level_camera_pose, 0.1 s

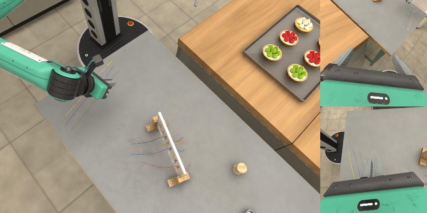R -121 730 393, 46 76 46, 76 -6 -65, 8. L 134 693 756, -17 65 -74, -98 -4 19, 110. Camera 828, 6 92 39, 100 -7 0
R470682348546576546576494435008 L533673439483565426402496519110

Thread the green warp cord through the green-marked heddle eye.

R461688353542571556581499441009
